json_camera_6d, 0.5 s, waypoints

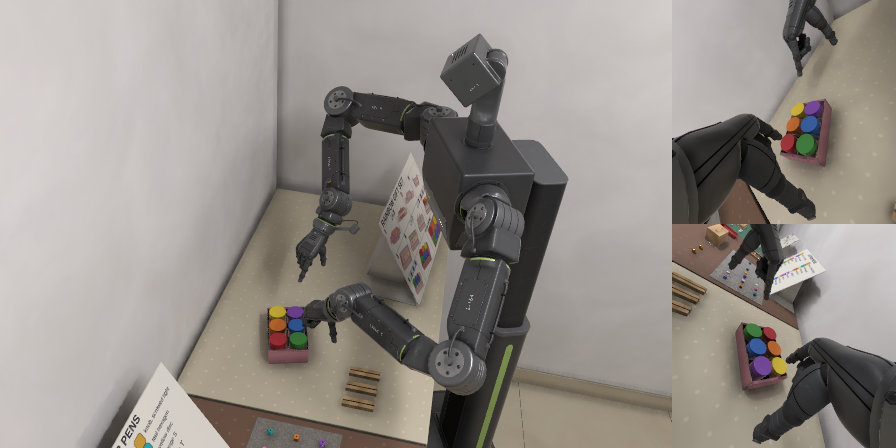R -67 129 1820, -8 82 56, -63 39 -67, 60, tips 12 -10 103, 13 87 105, 5 37 62, -8 34 55, -18 33 50. L -44 259 1644, -9 79 61, 77 44 -46, 59, tips 13 11 103, 12 -86 105, 5 -36 62, -8 -34 55, -18 -32 50. Base. Camera 1335, 6 -81 -59
{"right": {"position": [-0.067, 0.129, 1.820], "rotation": [0.772, 0.412, -0.485, -0.630, 0.394, -0.669], "gripper": 0.060, "thumb": [0.012, -0.010, 0.103], "index": [0.013, 0.087, 0.105], "middle": [0.005, 0.037, 0.062], "ring": [-0.008, 0.034, 0.055], "little": [-0.018, 0.033, 0.050]}, "left": {"position": [-0.044, 0.259, 1.644], "rotation": [0.632, -0.425, 0.648, 0.770, 0.442, -0.461], "gripper": 0.059, "thumb": [0.013, 0.011, 0.103], "index": [0.012, -0.086, 0.105], "middle": [0.005, -0.036, 0.062], "ring": [-0.008, -0.034, 0.055], "little": [-0.018, -0.032, 0.050]}, "base": [0.000, 0.000, 0.000]}

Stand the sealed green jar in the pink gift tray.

{"done": true}
